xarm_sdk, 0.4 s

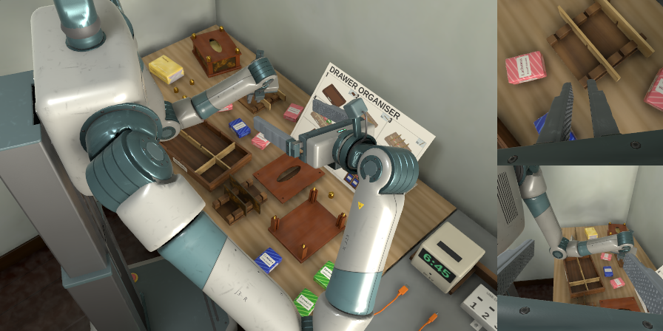R 388 -155 580, -22 91 -34, 97 19 -14, 128. L 514 407 94, 7 49 -87, 99 -17 -1, 21. Base. Camera 108 -726 1205, 20 59 -78, 95 -32 0
right.set_servo_cartesian([387.9, -154.7, 580.2, -158.1, -68.6, 80.3])
right.set_gripper_position(850)
left.set_servo_cartesian([513.7, 407.3, 94.2, -179.4, -29.5, 80.1])
left.set_gripper_position(141)
base.move(0.0, 0.0, 0.0)

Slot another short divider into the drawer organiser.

right.set_servo_cartesian([387.9, -154.4, 580.3, -158.1, -68.6, 80.4])
left.set_servo_cartesian([594.2, 472.9, 82.7, -179.7, -29.5, 99.9])
base.move(0.1, 0.0, 0.0)
